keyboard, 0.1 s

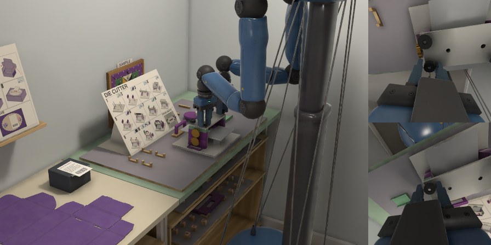R 186 854 2138, 0 100 0, -69 0 -73, 34. L 98 855 1993, 0 100 0, 76 0 65, 34. Base. Camera 1001, 0 39 92, 100 -1 0

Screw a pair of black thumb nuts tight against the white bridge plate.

R> q9 L> x34
